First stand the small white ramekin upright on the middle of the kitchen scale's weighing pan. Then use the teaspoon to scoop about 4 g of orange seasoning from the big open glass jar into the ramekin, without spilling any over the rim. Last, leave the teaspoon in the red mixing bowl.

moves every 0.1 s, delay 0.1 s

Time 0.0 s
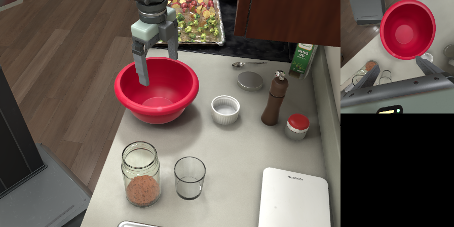C546 R492643427507600501559495580110e463576433

hold
R500502500
R500508500e500508500
R500516500e500516500
R500523500e501521500
R500528500e501522500
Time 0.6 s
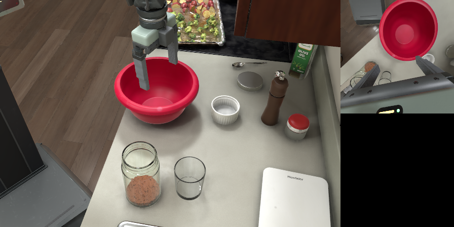C546 R492649427507600500559496580110e463582433

R500529500e501522500
R500527500e501522500
R500528500e500522500
R500528500e500522500
R500525500e500522500
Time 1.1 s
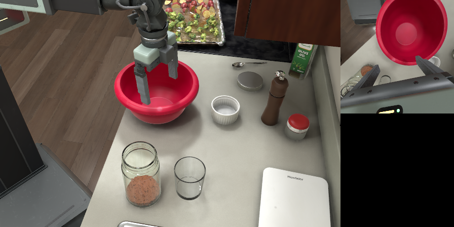C546 R492660427507600500559496580110e463592433

R500518500e499518500
hold
hold
hold
hold
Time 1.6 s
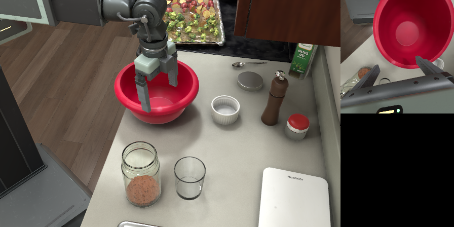C546 R492666427507600500559496580110e463599433

R503500500498502501500
R507500500495504502500
R514499501490506503500
R521497501486509503500
R528493504482513502500
